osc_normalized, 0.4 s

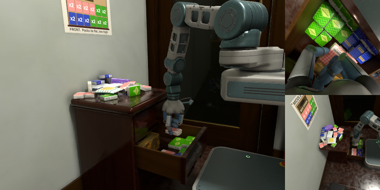R 415 -25 388, 0 1 -100, 1 100 1, 38, tips 0 -28 158, -23 0 97, 0 29 158, 15 0 129. Base. Camera 45 853 793, 52 -83 -23, -85 -52 -4

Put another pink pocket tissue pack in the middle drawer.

[0.047, 0.007, -0.386, 0.006, -0.001, 0.023, 0.58, 0.000, 0.000, 0.000, 0.000, 0.000, 0.000, 0.000, 0.000, 0.000, 0.000, 0.000, 0.000, 0.000, 0.000, 0.000]
